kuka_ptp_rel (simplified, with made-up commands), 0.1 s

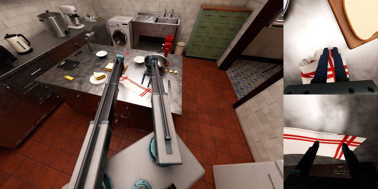R joints 29 127 136 18 -112 -141, 583 -392 37, -19 43 -88, -91 -42 -1, 60. L joints -29 234 238 -10 -82 -125, 857 -238 15, 20 9 -98, 42 -91 0, 12. Torso joints 658. Camera 27 -39 703, 54 -31 -78, -49 -87 0

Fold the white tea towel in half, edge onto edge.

L: PTP_REL {A1 -0.61, A2 -2.5, A3 -2.6, A4 -2.20, A5 1.13, A6 0.89}
L: GRIP(12.3)
